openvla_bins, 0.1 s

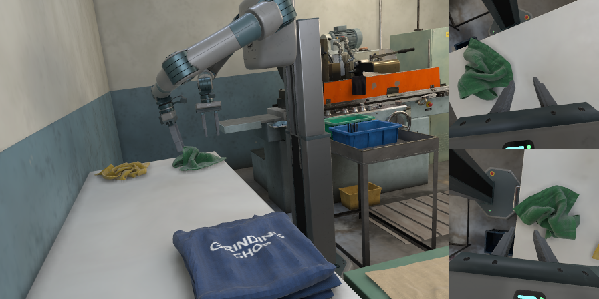R -65 -78 1833, 13 99 9, -97 15 -18, 51. L -199 -11 1589, 30 93 22, 2 23 -97, 51. Base. Camera 1287, -11 -97 -23

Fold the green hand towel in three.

129 131 125 128 139 131 101 127 130 134 128 129 127 101 128 128 128
